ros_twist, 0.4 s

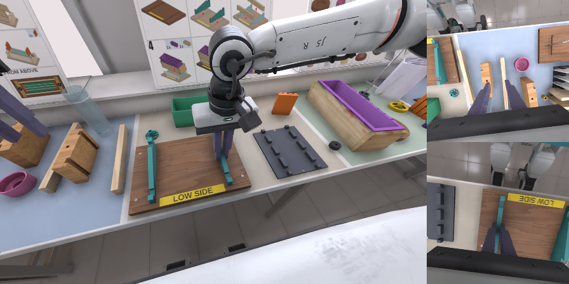R 377 -94 33, 0 1 -100, -1 100 1, 11. L 455 330 142, 0 0 -100, -6 100 0, 42. Base. Head -13 50. Camera 145 -17 378, 63 -14 -77, -22 -97 0

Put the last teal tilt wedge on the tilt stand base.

right_twist: {linear: {x: 0.000, y: 0.000, z: 0.000}, angular: {x: 0.00, y: 0.00, z: 0.00}}
right_gripper: {position: 0.036}
left_twist: {linear: {x: 0.000, y: 0.000, z: 0.000}, angular: {x: 0.00, y: 0.00, z: 0.00}}
left_gripper: {position: 0.042}
cmd_vel: {linear: {x: 0.000, y: 0.000}, angular: {z: 0.000}}
head: {pan: 0.00, tilt: 0.00}
